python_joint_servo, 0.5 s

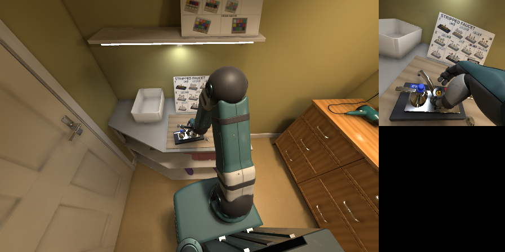R joints -3 30 134 -27 33, 534 54 116, 15 34 -93, 92 -40 1, 42, tips 15 19 124, 24 75 125, 6 75 126. Torso joints 655. Base. Head -12 52. Camera 14 157 821, 61 -13 -78, -21 -98 0
arm.servo_j([-0.049, 0.523, 2.347, -0.470, 0.584])
arm.gripper.move(0.042)
arm.move_thumb(0.015, 0.019, 0.124)
arm.move_index(0.024, 0.075, 0.125)
arm.move_middle(0.006, 0.075, 0.126)
torso.move(0.655)
base.move(0.000, 0.000, 0.000)
head.move(-0.211, 0.900)

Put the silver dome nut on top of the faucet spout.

arm.servo_j([-0.127, 0.449, 2.239, -0.242, 0.304])
arm.gripper.move(0.041)
arm.move_middle(0.006, 0.076, 0.126)
